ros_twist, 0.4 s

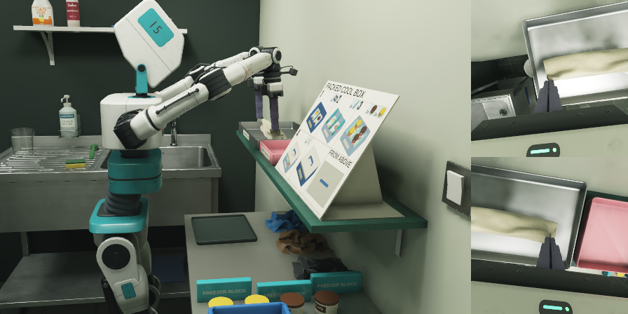R 559 -87 390, 10 0 -100, 0 -100 0, 2. L 552 178 394, 6 0 -100, 0 -100 0, 1. Base. Camera 178 -1683 673, 14 96 -24, 99 -14 1

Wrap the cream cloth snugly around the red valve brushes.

right_twist: {linear: {x: -0.011, y: 0.002, z: -0.026}, angular: {x: 0.00, y: 0.05, z: 0.00}}
right_gripper: {position: 0.000}
left_twist: {linear: {x: -0.013, y: -0.002, z: -0.034}, angular: {x: -0.01, y: 0.05, z: 0.00}}
left_gripper: {position: 0.000}
cmd_vel: {linear: {x: 0.000, y: 0.000}, angular: {z: 0.000}}
